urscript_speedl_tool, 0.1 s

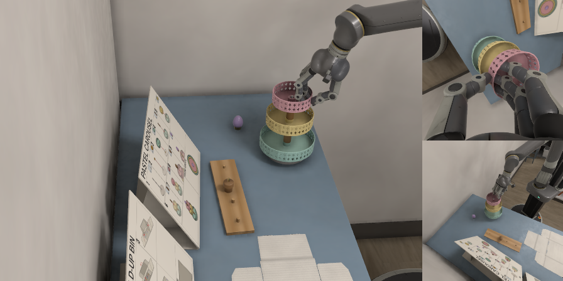R 320 1011 1538, -30 95 10, -90 -32 31, 0, tips 0 -14 175, 30 19 178, 0 7 177, -30 16 178. Base. Camera 1245, 1 61 79, 100 -1 0

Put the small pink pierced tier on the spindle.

speedl(in_tool([0.002, -0.006, 0.015, 0.00, 0.00, 0.00]), a=5)
rq_move(255)
set_thumb([0.000, 0.000, 0.000])
set_index([0.000, 0.000, 0.000])
set_middle([0.000, 0.000, 0.000])
set_ring([0.000, 0.000, 0.000])
set_base([0.000, 0.000, 0.00])
